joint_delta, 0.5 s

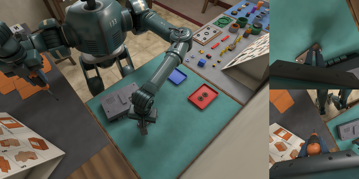R joints 132 70 -91 120 -54 116 -119, 293 -295 250, -3 -1 -100, 4 100 -1, 31. L joints 98 12 -103 74 -79 81 25, 520 26 25, 0 0 -100, -58 -82 0, 11. Torso joints 264. Base. Camera 756 -77 676, -53 18 -83, 39 92 -5

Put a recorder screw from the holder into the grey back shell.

R500500500500500500500469 L500500500500500500500507 B500500500
